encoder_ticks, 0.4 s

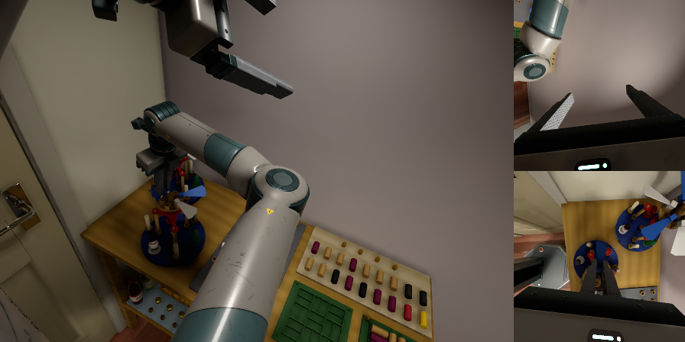R joints 88 -12 -88 79 -94 82 2, 513 268 1022, 2 17 -98, 100 -1 1, 12. L joints 135 18 -76 117 77 -94 46, 518 -37 1504, 87 -20 -44, 46 65 61, 128. Torso joints 766. Base. Camera 163 -259 1610, 66 40 -63, 60 -79 12
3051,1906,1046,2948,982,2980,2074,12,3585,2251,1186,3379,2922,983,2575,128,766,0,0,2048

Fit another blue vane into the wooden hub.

3037,1906,1035,2943,975,2973,2070,0,3583,2252,1185,3376,2921,985,2572,128,765,0,0,2048
